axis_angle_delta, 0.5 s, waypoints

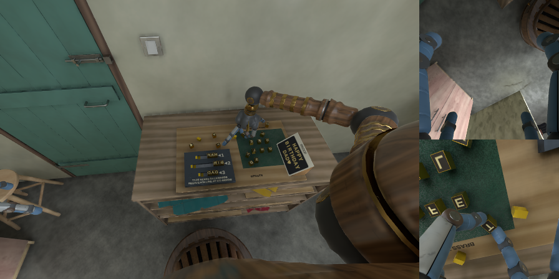R 628 -381 40, 0 0 -100, 95 31 0, 19, tips 0 -19 179, 145 0 158, 0 19 179, -145 0 158. L 365 555 300, 0 0 -100, 0 -100 0, 195, tips 0 110 179, 110 0 179, 0 -110 179, -110 0 179. Base. Head -16 55. Camera 104 -19 847, 55 -16 -82, -28 -96 0

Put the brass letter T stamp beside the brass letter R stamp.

right position: -0.5 0.9 2.7; rotation: -0.02 0.02 -1.00 1.8; gripper: 0.4; thumb: 0.0 0.5 -0.2; index: -1.2 0.0 0.9; middle: 0.0 -0.7 -0.3; ring: 1.4 0.0 1.1
left position: 0.0 0.0 0.0
base: 0.0 0.0 0.0
head: 0.1 0.0
